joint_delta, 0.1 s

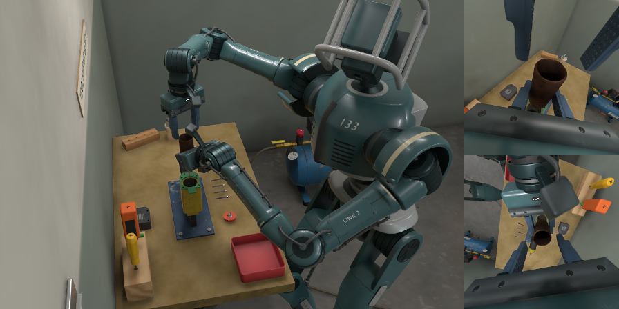R joints 109 52 -85 104 -74 106 -51, 427 -242 376, -1 -1 -100, 97 26 -1, 58. L joints 61 -1 -64 89 64 -52 -5, 428 -245 289, 12 -86 -49, -99 -14 2, 40. Torso joints 415. Base. Camera 808 826 1147, -35 -71 -61, -89 45 -1

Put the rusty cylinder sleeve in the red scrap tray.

R499497501497498498500500 L500500500500500500500461 B500500500
